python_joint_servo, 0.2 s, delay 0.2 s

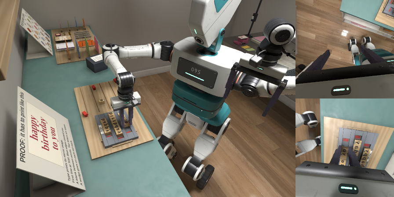R joints 91 41 -86 104 -88 95 0, 448 -168 57, 0 0 -100, 90 -44 0, 29. L joints 155 56 -104 109 -41 115 -120, 280 265 335, 0 0 -100, 0 -100 0, 128. Torso joints 258. Base. Camera 928 330 779, -61 -48 -63, -64 76 5
right.servo_j([1.591, 0.707, -1.493, 1.819, -1.532, 1.658, 0.000])
right.gripper.move(0.029)
left.servo_j([2.698, 0.978, -1.812, 1.900, -0.721, 2.011, -2.097])
left.gripper.move(0.128)
torso.move(0.258)
base.move(0.000, 0.000, 0.000)

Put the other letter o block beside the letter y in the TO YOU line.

right.servo_j([1.569, 0.717, -1.503, 1.829, -1.554, 1.636, -0.002])
right.gripper.move(0.000)
